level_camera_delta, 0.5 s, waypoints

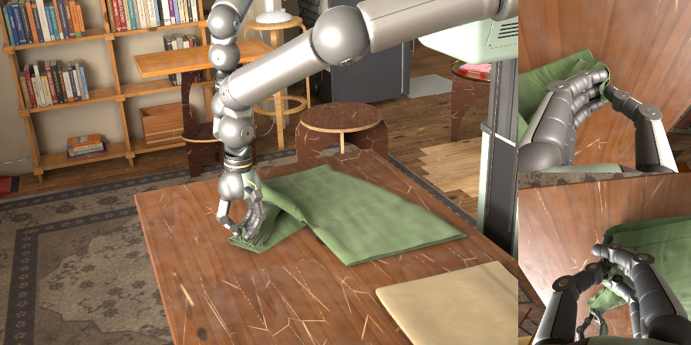R -114 598 1514, 0 100 0, 96 0 28, 0, tips 0 0 140, 23 -6 140, 0 16 148, -23 -3 141. L -95 685 1224, -5 100 -2, -92 -6 -38, 0, tips 0 7 143, 23 -6 145, 0 -11 147, -23 -7 145. Base. Camera 1509, -3 41 91, 100 8 0

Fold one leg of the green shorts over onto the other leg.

R506492502499500503500t500517488i500500500m500477491r500497499 L510460470501500500499t500496498i500500499m500505498r500500500 B500500500
